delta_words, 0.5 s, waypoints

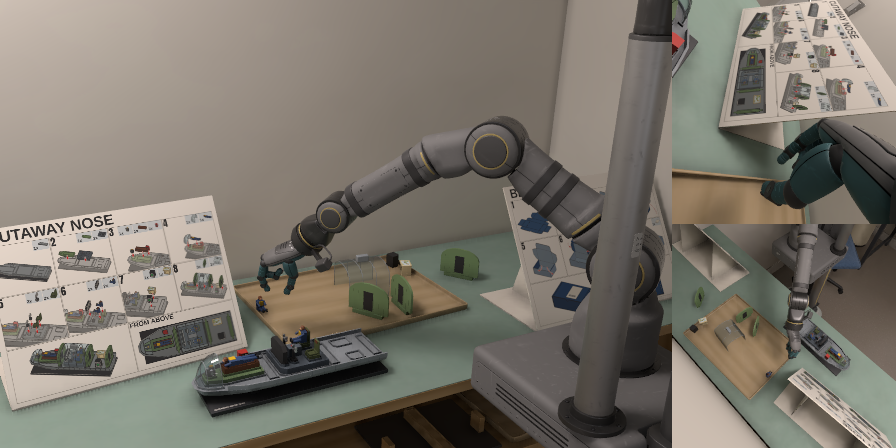R -102 608 1297, -4 96 27, -99 -7 12, 15, tips 13 20 104, 12 59 105, 5 36 62. Base. Camera 710, 1 34 94, 100 -2 0

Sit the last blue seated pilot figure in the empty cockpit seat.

R left 35 down 28 away 70 tipaway 22 ccw 33 tipleft 6t500500500i501500500m500501500 B500500500
